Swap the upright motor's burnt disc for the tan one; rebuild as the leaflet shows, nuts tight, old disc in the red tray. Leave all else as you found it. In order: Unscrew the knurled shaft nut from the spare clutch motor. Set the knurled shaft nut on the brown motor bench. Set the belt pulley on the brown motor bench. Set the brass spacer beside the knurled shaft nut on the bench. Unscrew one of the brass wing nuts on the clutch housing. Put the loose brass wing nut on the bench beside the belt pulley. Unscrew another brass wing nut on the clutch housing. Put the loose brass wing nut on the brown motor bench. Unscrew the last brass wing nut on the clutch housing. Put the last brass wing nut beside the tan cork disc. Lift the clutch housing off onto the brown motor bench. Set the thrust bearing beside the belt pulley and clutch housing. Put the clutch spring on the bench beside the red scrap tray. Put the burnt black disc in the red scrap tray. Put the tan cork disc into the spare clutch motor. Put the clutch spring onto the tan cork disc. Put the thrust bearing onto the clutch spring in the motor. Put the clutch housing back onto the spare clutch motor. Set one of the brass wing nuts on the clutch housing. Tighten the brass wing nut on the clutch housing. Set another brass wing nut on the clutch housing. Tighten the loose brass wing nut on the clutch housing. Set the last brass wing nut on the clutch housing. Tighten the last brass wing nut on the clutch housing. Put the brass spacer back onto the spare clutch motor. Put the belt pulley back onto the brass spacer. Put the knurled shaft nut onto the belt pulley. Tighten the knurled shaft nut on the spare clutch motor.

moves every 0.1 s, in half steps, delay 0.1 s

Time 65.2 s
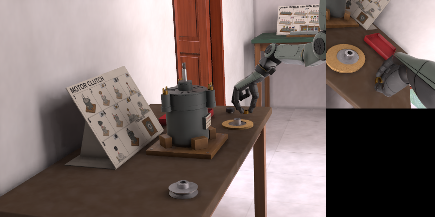C514 R579628734500600499403500524017t518537649i531573650m508573649r486552567e639554653

Rt500499500i500501500m500501500
hold
Rt500499500i500501500
Rt500498500m500501500
Rt500495500i500504500m500504500
Rt500493500i500506500m500506500r500498504
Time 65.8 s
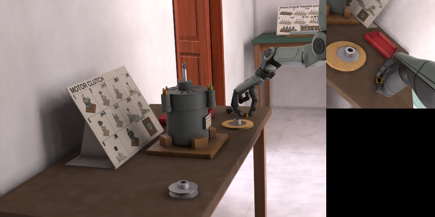C514 R578631734500600500403500524020t519536649i531575650m508576650r486552567e639554654

Rt501493500r500499506
Rt501494500m500502500r500499506
R500486500i500502500r500499507
R500464500i500502500
R491440491t500502500r500499504
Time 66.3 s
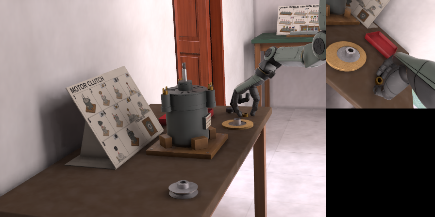C514 R578630734500600500403500524034t519528648i531581650m508581650r487550575e639554653

R480424475i500499500r500499502
R466424456500496500500t500503500i500499500
R454430443
R449434438498496500500
R447432437498494500500t500500501i500501500m500501500
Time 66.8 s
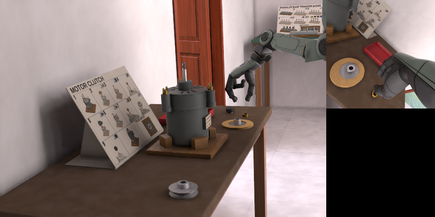C514 R571611725500600501403500523031t520531648i531581650m508581650r487548579e642554647

R447434435498494502500
R447434435498496502500
R447432435498496500500
R447432435498494500500i500499500
R447434437498494502500
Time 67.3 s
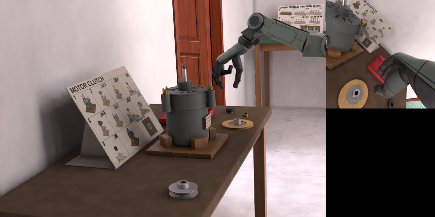C514 R555590706501600501402501518032t520531649i531582650m508582650r487548579e644554646

R447434437498494502500
R449434436498494502500
R447434437i500501500
R447434437498496500500t500500499
R447434437498494500500
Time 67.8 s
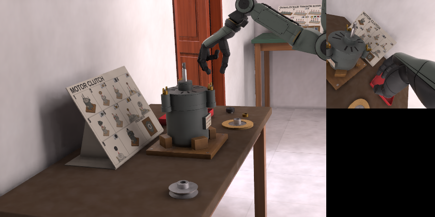C514 R541572688500600500401500514032t520531649i531582650m508582650r487548579e636554652

R447434437500494500500
R449432438500494502500
R449432436498494502500
R449434436498496500500t500499500
R447436435498496500500
